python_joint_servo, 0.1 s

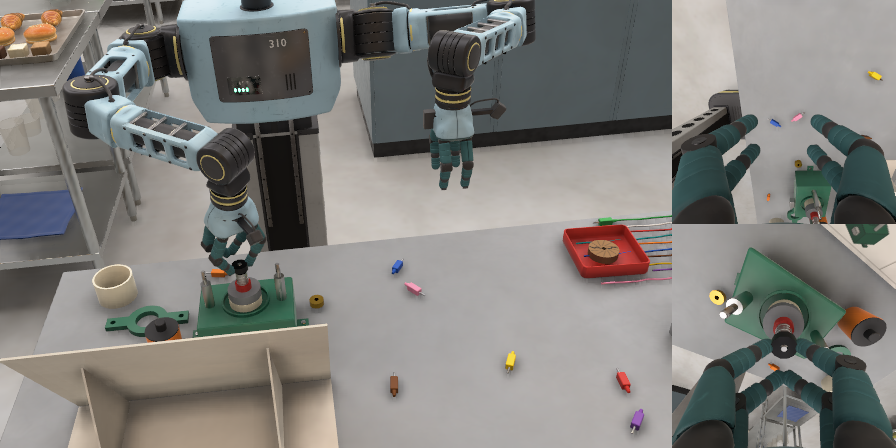R joints 93 16 -95 72 -81 96 -65, 504 -68 159, -15 -9 -98, 52 -86 0, 20, tips 19 -18 131, 19 18 131, -19 5 127, -19 -6 127. L joints 114 75 -102 115 -80 98 39, 413 326 236, 0 0 -100, 100 0 0, 54, tips 19 35 131, 19 -35 131, -19 -35 131, -19 34 131. Torso joints 689. Base. Camera 1477 76 885, -82 3 -57, 8 99 -6
right.servo_j([1.630, 0.280, -1.660, 1.258, -1.421, 1.676, -1.136])
right.gripper.move(0.020)
right.move_thumb(0.019, -0.018, 0.131)
right.move_index(0.019, 0.018, 0.131)
right.move_middle(-0.019, 0.005, 0.127)
right.move_ring(-0.019, -0.006, 0.127)
left.servo_j([1.991, 1.314, -1.778, 1.999, -1.391, 1.707, 0.686])
left.gripper.move(0.054)
left.move_thumb(0.019, 0.035, 0.131)
left.move_index(0.019, -0.035, 0.131)
left.move_middle(-0.019, -0.035, 0.131)
left.move_ring(-0.019, 0.034, 0.131)
torso.move(0.689)
base.move(0.000, 0.000, 0.000)

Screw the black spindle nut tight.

right.servo_j([1.616, 0.313, -1.639, 1.269, -1.361, 1.618, -0.518])
right.gripper.move(0.005)
right.move_thumb(0.019, 0.005, 0.121)
right.move_index(0.019, -0.013, 0.115)
right.move_middle(-0.019, -0.011, 0.117)
right.move_ring(-0.019, 0.011, 0.116)
left.move_ring(-0.019, 0.035, 0.131)
